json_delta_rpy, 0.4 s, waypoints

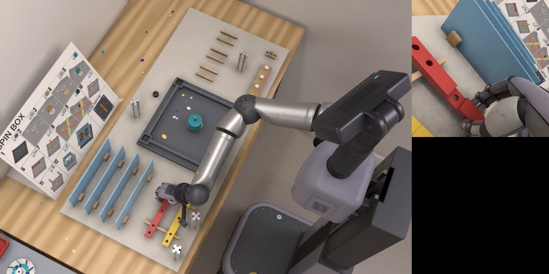R 463 166 34, 0 0 -100, 100 -1 0, 19, tips 13 21 105, 20 53 106, 5 53 106, -9 34 56. Base. Camera 227 587 1608, 13 -40 -91, -90 -43 6

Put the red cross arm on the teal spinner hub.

{"arm": {"position": {"x": 0.5, "y": -0.7, "z": 5.4}, "grip": 0.03, "thumb": {"thumb_x": 2.0, "thumb_y": 24.1, "thumb_z": -8.3}, "index": {"index_x": -1.5, "index_y": -10.6, "index_z": -3.8}, "middle": {"middle_x": 0.0, "middle_y": -9.1, "middle_z": -5.0}, "ring": {"ring_x": 0.0, "ring_y": 0.0, "ring_z": -3.0}}, "base": {"forward": 0.1, "left": -0.2, "turn_left": 0.0}}
